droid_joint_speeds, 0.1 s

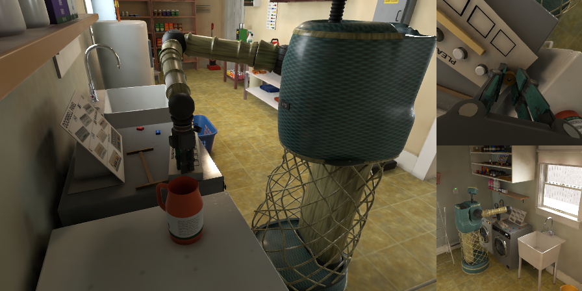R joints 99 29 70 117 91 73 71, 596 16 58, 0 0 -100, -28 96 0, 22. Torso joints 669. Base. Camera 718 813 573, -26 -84 -47, -96 29 1

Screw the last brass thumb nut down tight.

[0.00, 0.00, 0.00, 0.00, 0.00, 0.00, 0.00, 0.85, 0.000, 0.000, 0.000, 0.00]
